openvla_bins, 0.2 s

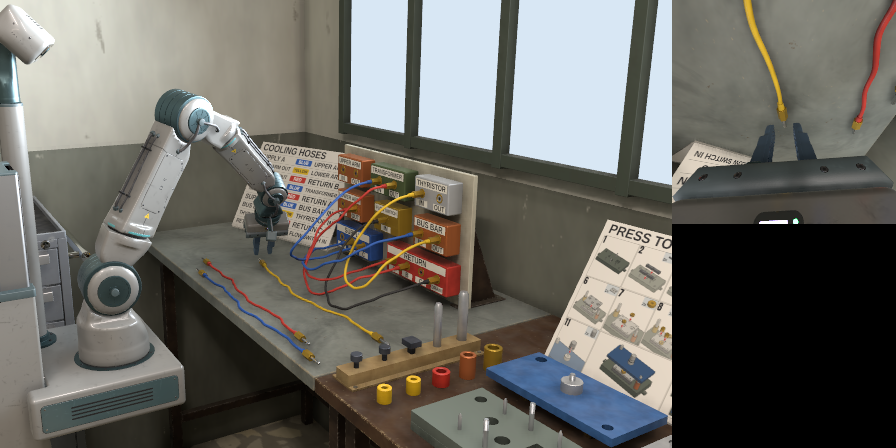R -197 68 1945, -16 69 70, -96 7 -29, 26. Base. Camera 611, 0 -97 -25

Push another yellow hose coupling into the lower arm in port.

128 139 133 128 122 126 60 128 128 128
